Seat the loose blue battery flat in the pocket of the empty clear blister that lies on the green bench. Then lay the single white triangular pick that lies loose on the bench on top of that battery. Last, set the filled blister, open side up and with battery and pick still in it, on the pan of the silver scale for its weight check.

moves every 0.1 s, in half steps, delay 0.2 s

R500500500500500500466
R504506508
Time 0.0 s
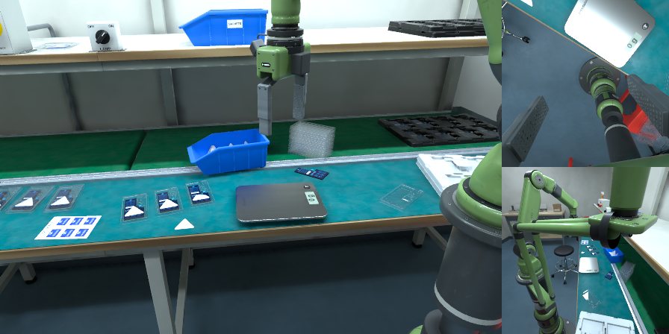C526 R514554410500600500563500578104

R511518522
R523536545
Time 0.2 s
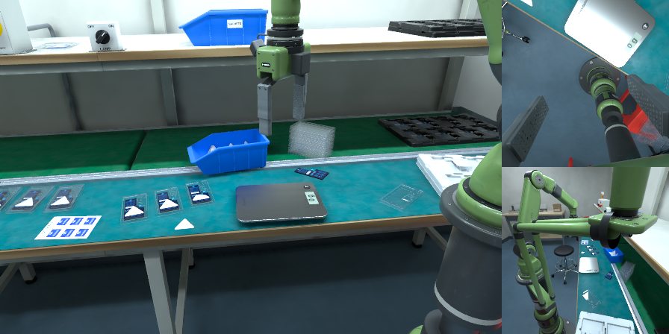C526 R514554410500600500563500578104

R534552567500498500500
R542564583
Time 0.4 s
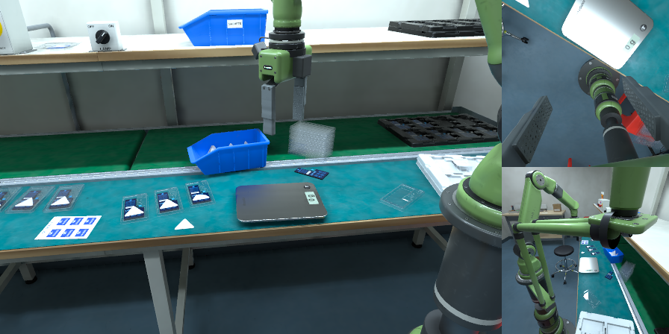C526 R515556412500600500563500578085

R545568589500498500500
R547572593500498500500
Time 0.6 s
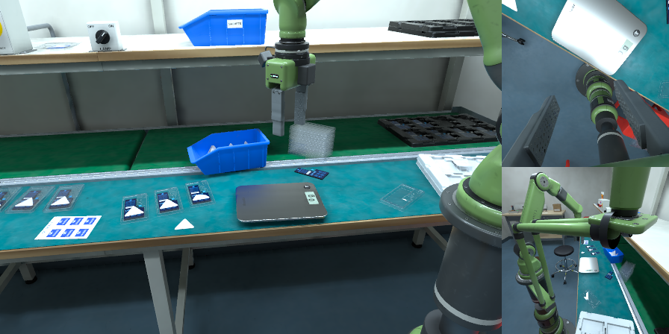C526 R519562420500600500562500578070

R547572593502496500500
R547572595
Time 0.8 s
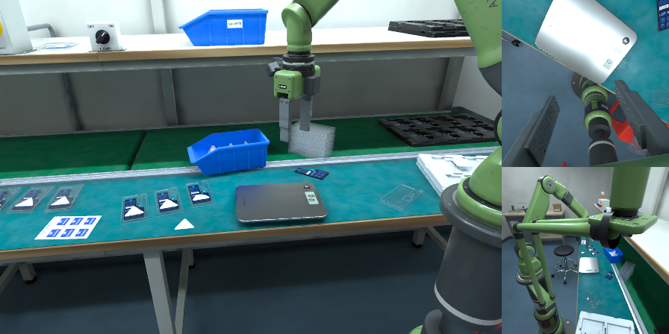C526 R523569430500600499562501578070

R547572597502496500500
R547572597
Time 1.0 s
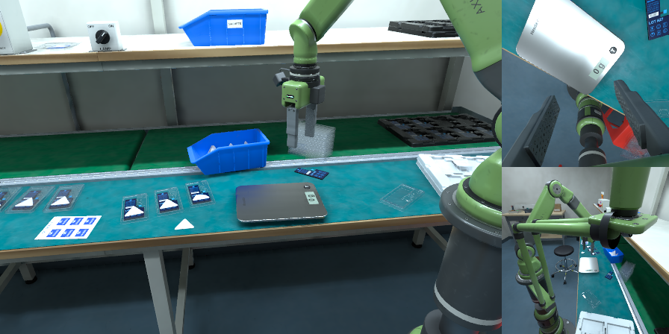C526 R528577439500600500561500579070

R545572593500498500500
R547574595502498500500
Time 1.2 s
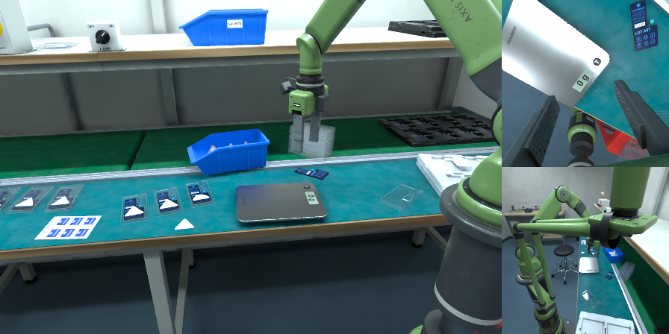C526 R533584449500600500560501580070

R547574595502496500500
R543574587
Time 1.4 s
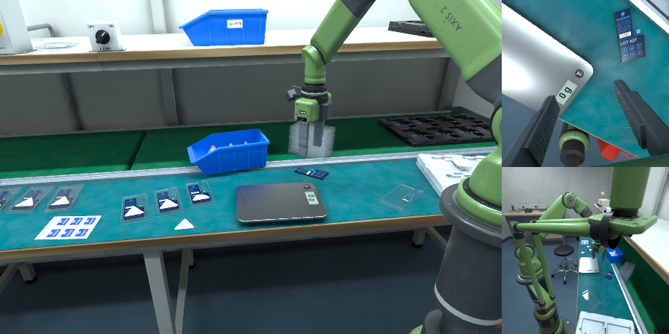C526 R538592459500600499560501580070

R536576577
R528568559
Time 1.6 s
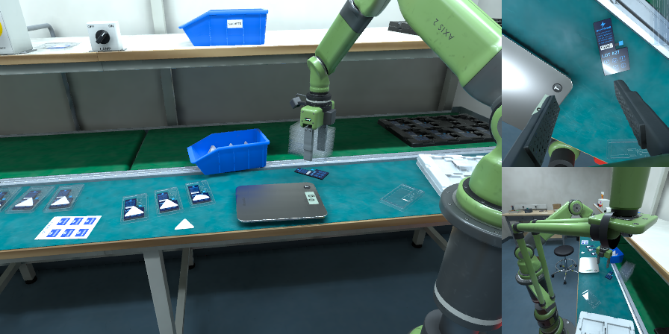C526 R543599468500600500558501581070

R517552538
R509530520
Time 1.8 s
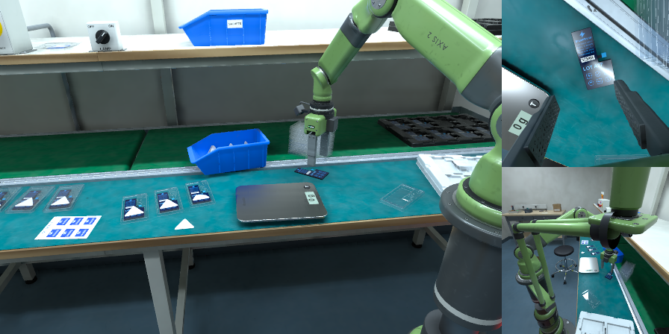C526 R546607475500600499558501581070

hold
hold
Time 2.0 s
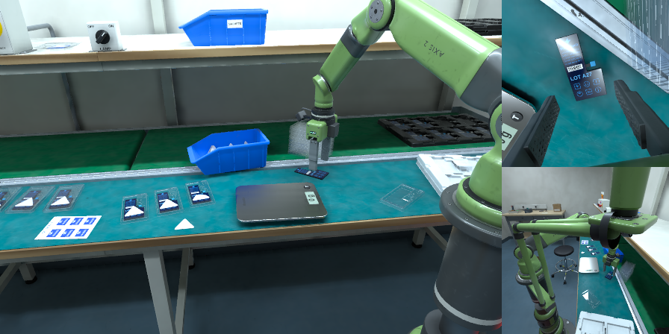C526 R548612479500600500558500581070

R498500500
hold
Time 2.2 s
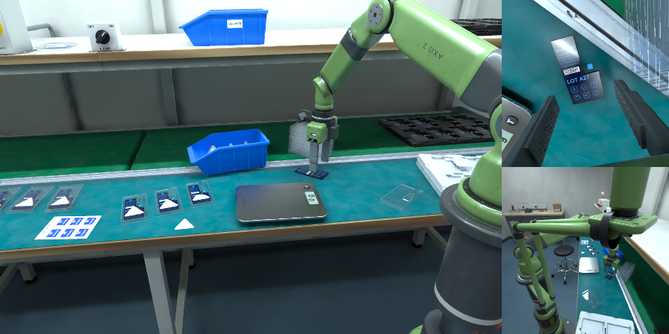C526 R548613479500600500558500581070

R498502500
R498512500
R496522502
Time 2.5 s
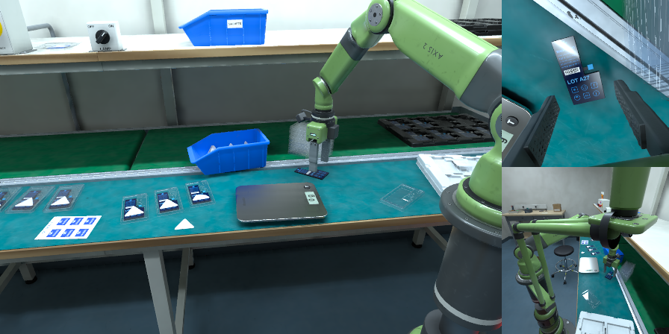C526 R548613479500600500558500581070

R496530502
R496528502
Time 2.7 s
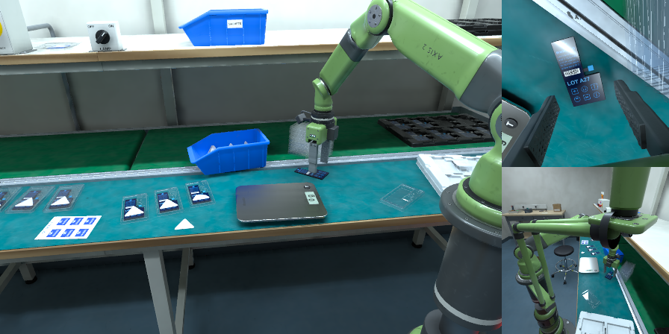C526 R548614479500600500558500581070

R496526500
R498520500
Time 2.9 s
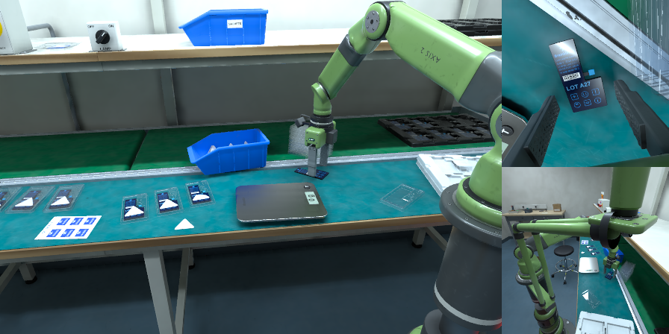C526 R547617480500600500558500581070

hold
hold
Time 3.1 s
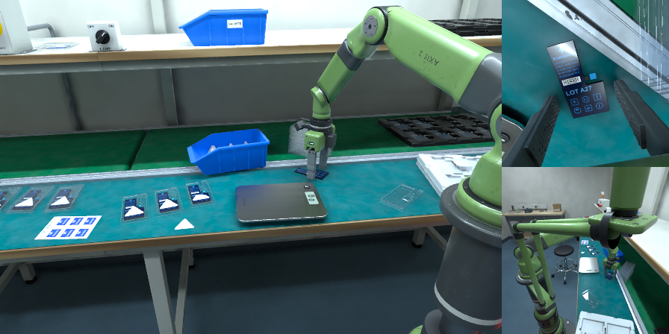C526 R547620480500600500558500581070

R500504500500500500490
R500504500500500500490
R500504500500500500490
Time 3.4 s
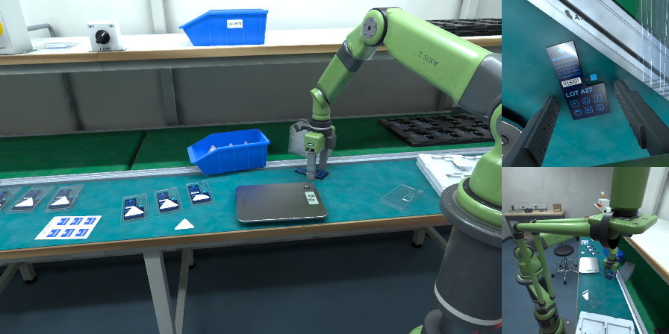C526 R547620480500600500558500581070

R500504500500500500479
hold
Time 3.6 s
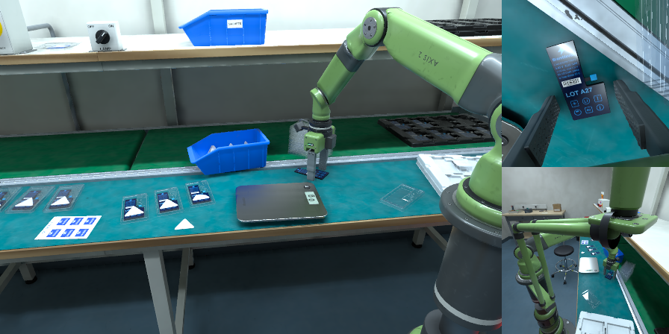C526 R547620480500600500558500581065

R500500502
hold
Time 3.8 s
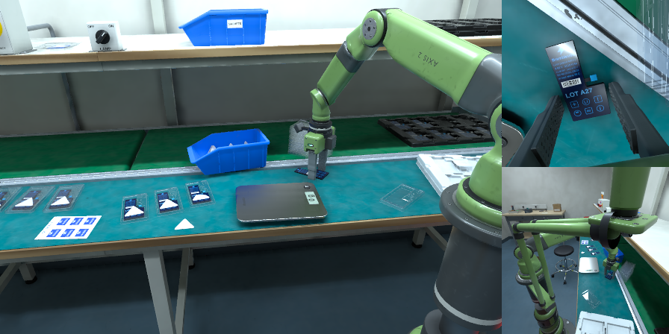C526 R547621479500600500558500581053

hold
hold
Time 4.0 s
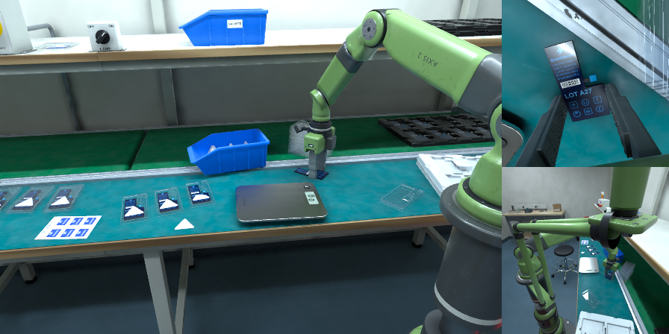C526 R547621480500600500558500581048

R500498500
hold
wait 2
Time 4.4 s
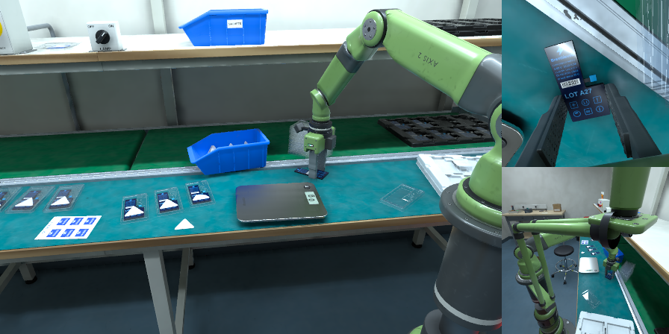C526 R547621480500600500558500581048

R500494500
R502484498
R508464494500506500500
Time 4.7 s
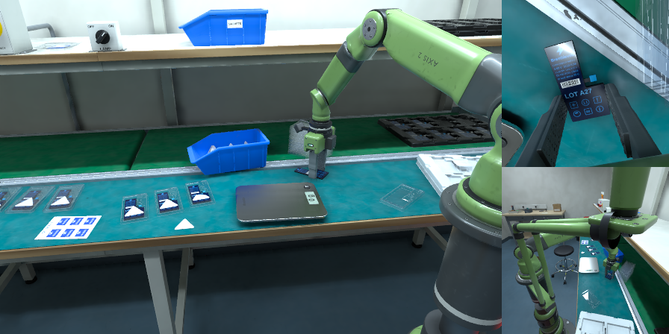C526 R547621480500600500558500581048

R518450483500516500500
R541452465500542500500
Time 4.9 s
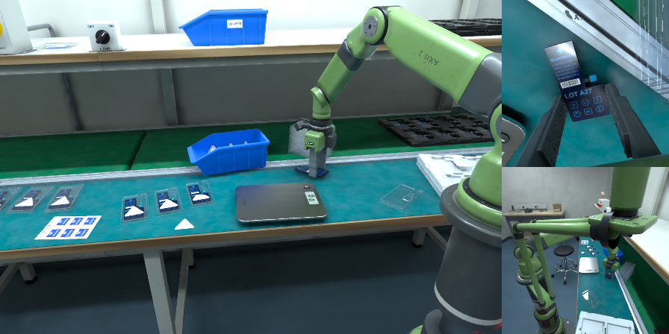C526 R547619479500600500559500581048

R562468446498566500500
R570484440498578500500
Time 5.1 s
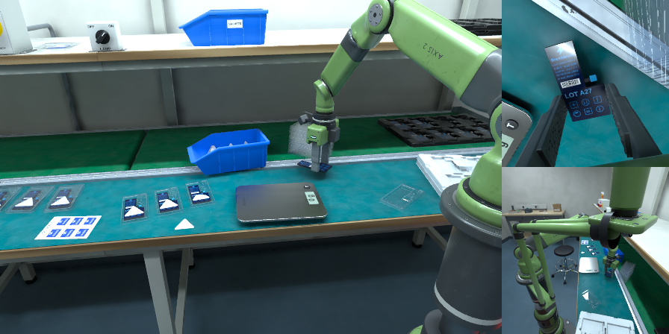C526 R549613477500600501565500576049

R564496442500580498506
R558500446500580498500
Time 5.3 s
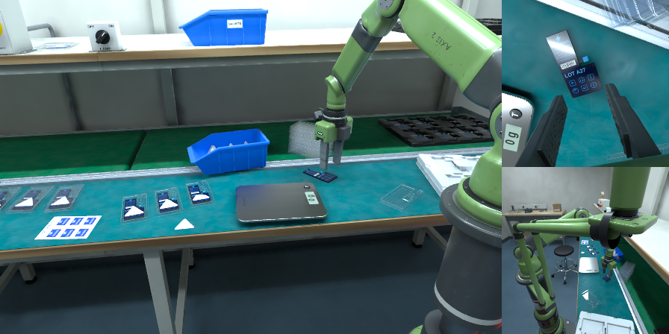C526 R556610471499600500582500557045

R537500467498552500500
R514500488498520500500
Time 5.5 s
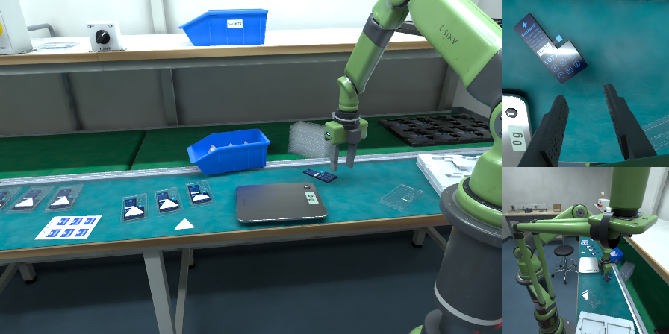C526 R563610466500600500595500531044

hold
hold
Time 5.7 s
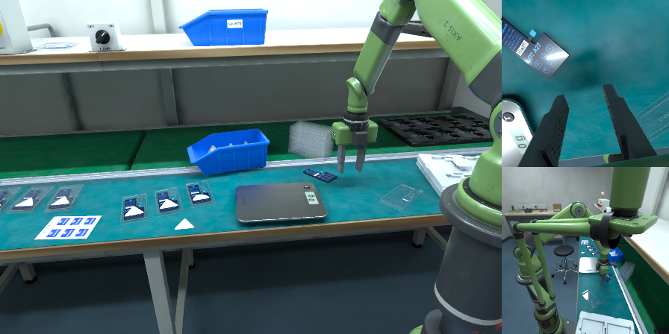C526 R566610463500600500599500516044

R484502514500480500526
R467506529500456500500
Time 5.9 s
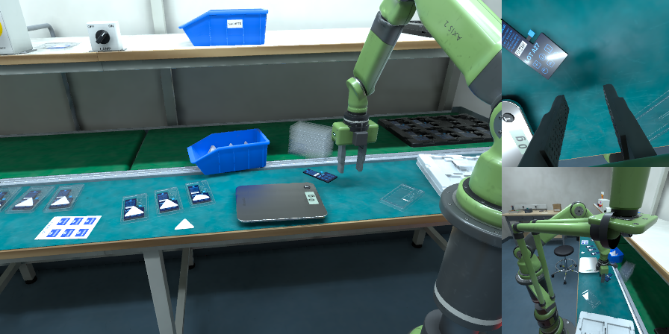C526 R566610463500600500599500515044

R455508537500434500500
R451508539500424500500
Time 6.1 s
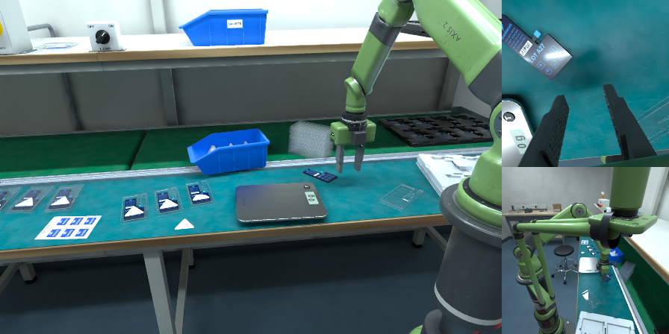C526 R564610465500600500597500524044

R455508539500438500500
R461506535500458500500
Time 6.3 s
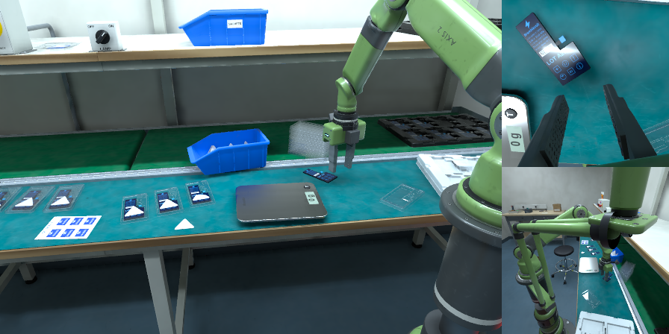C526 R559611468500600500588500547044

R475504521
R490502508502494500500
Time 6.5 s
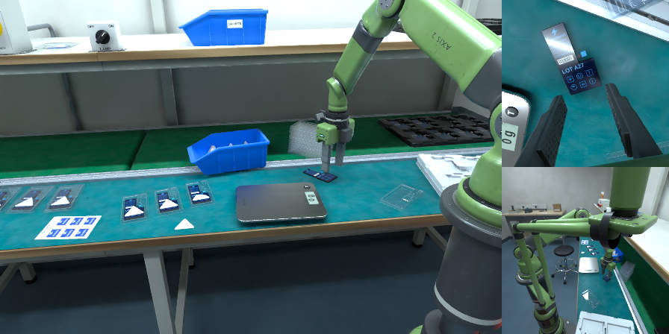C526 R555612472500600500577500564055

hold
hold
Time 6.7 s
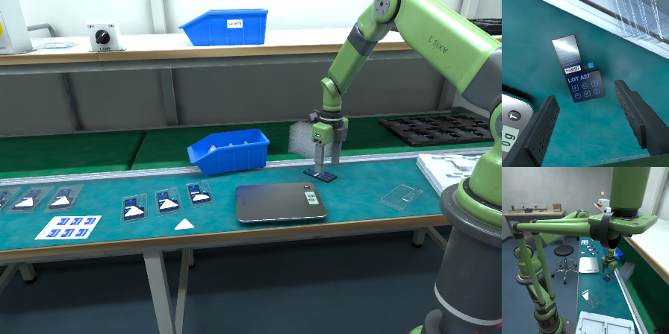C526 R553612474500600500573500568070

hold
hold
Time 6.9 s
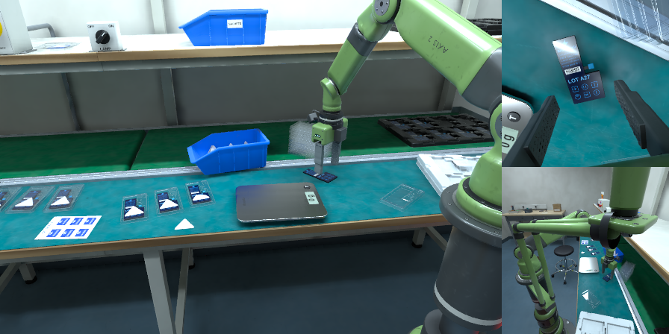C526 R553612474500600500573499568070

R498512500
R498524502
R496532504
R496530504
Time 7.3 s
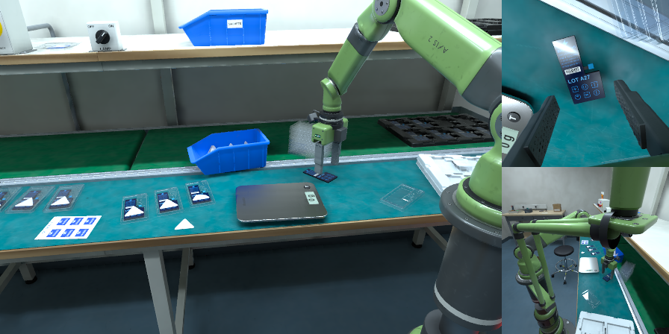C526 R553613474500600500573499568070

R498526502
R500520502
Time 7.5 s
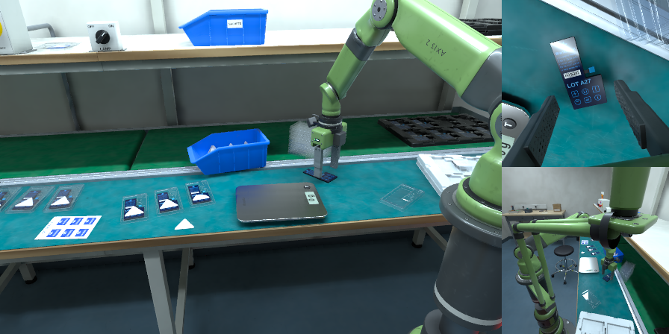C526 R552616475500600500573499568070

R500512500
R500506500
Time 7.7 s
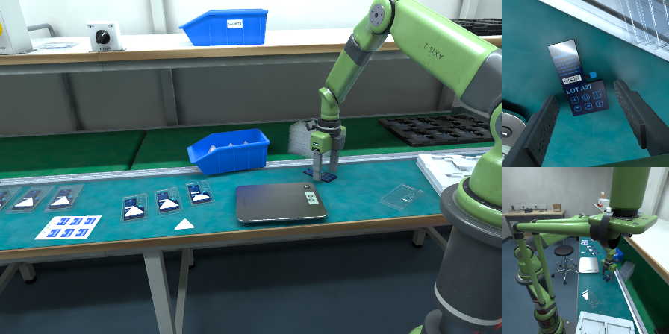C526 R552619475500600500573499568070

R500504500500500500500
hold
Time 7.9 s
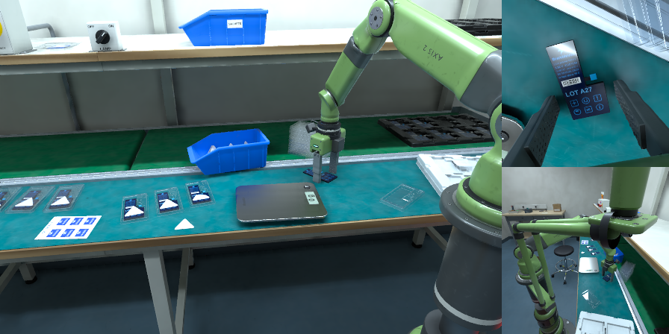C526 R552620475500600500573500568070

hold
R500504500500500500475
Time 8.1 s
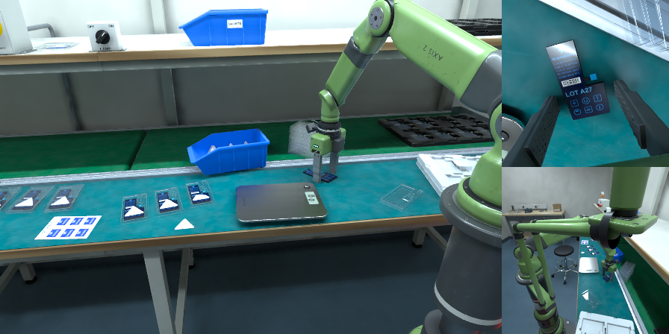C526 R552620475500600500573500568070

hold
hold
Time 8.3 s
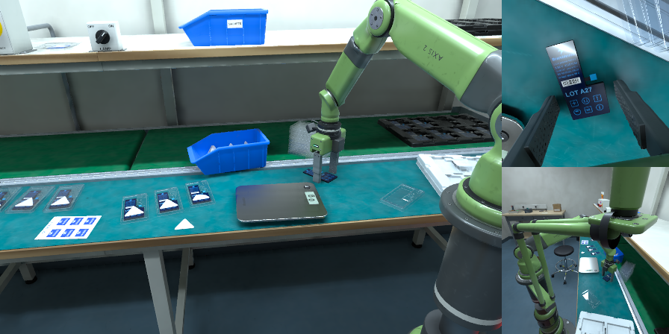C526 R552620475500600500573500568070

hold
hold
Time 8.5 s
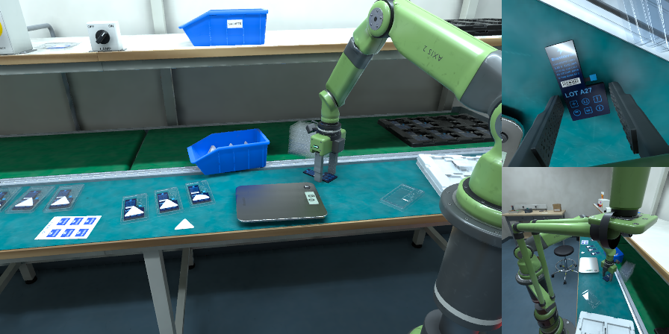C526 R552621475500600500573500568058

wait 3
R500492500
R502482500500502500500
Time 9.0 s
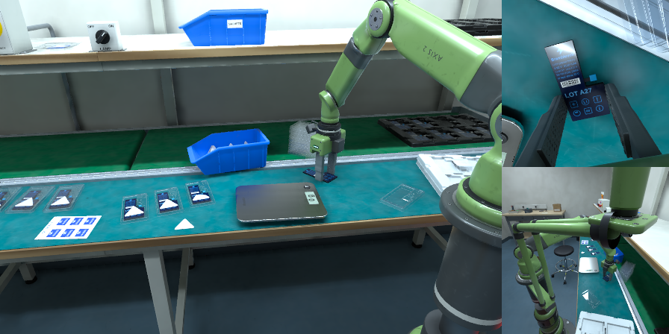C526 R552621475500600500573500568048

R510464492500508500500
R521450481500520500500
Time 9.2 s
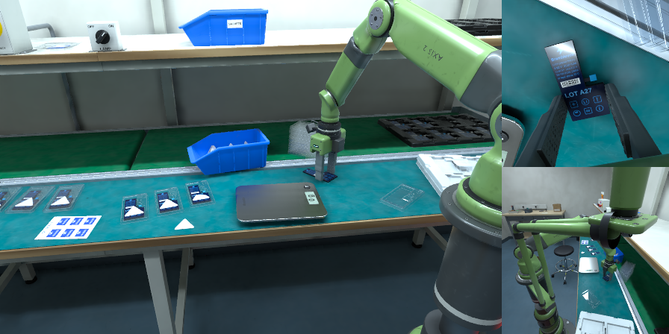C526 R552620475500600500573500568048

R541454463500546500500
R560468446500570500500
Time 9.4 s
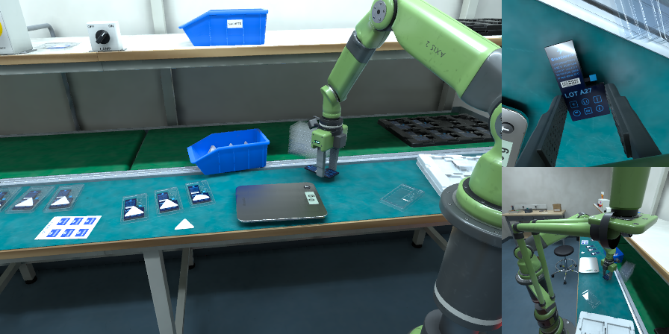C526 R553616474500600500576500565048

R568486440498582500500
R566496442498584500500
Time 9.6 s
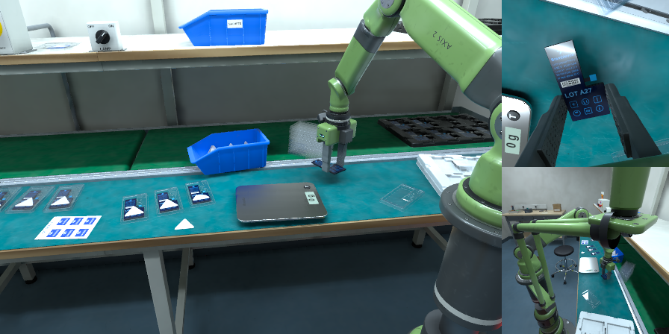C526 R558611470500600500587500550048

R560500446498584498500
R558500448500586498500
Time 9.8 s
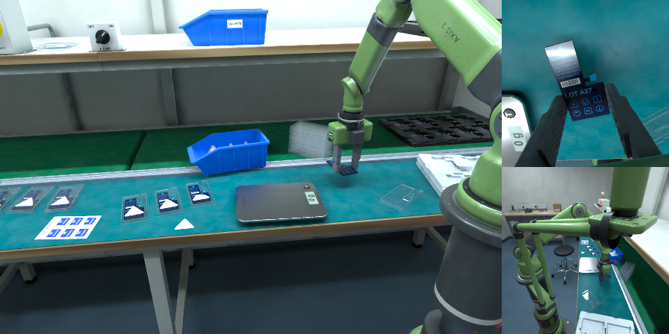C526 R565610464500600500597500523048

R558500446500586500500
R562502444500586500500
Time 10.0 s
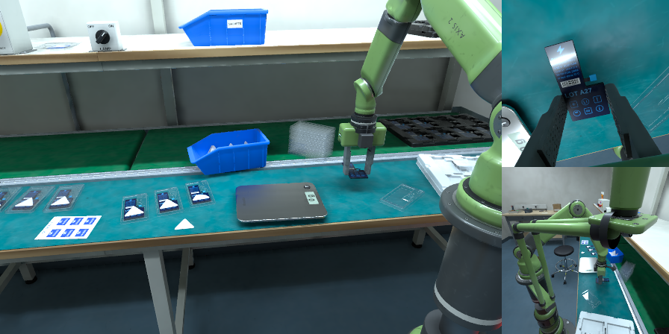C526 R571610458500600500600500493048

R568506440500584500500
R570512440500578500500
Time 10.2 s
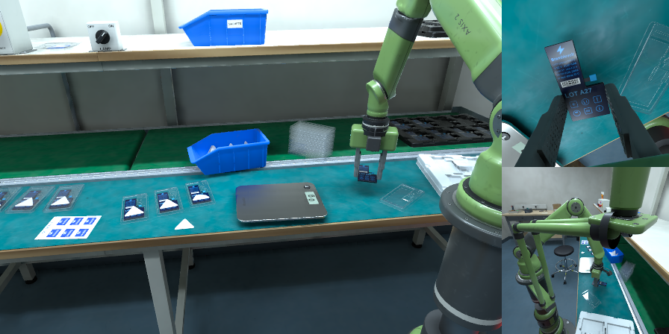C526 R578610453500600500593500463048

R558516448500556500500
R541516463498530498500
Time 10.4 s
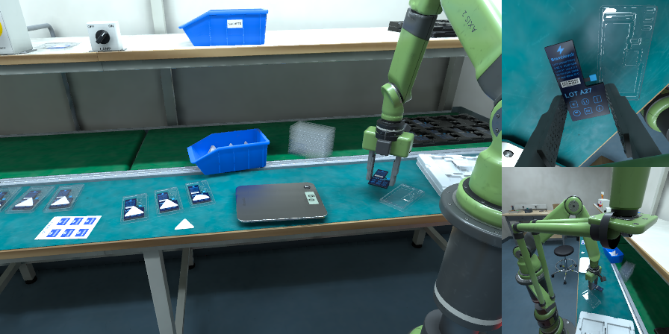C526 R585611446500600500578501438048

R521510479498510498500
hold
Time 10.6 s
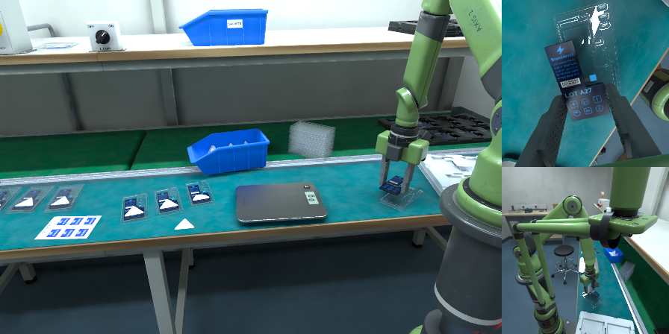C526 R590613442499600500566501425048

R500500500500500500500
hold
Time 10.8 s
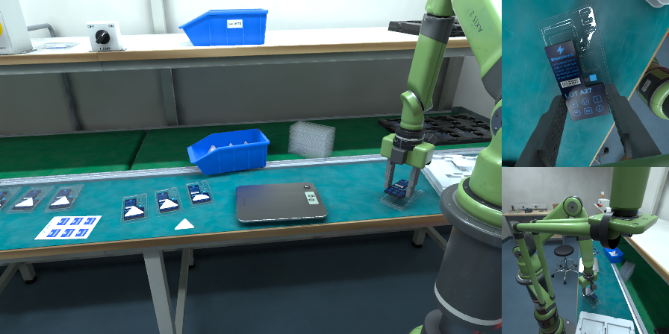C526 R592613440500600500564500423048

R500500500
hold
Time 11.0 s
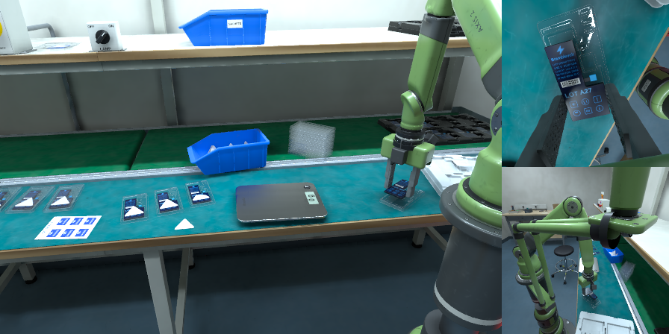C526 R592613440500600500564500423048

R504508502500498500500
R508522508500496500500
R510530508500496500500
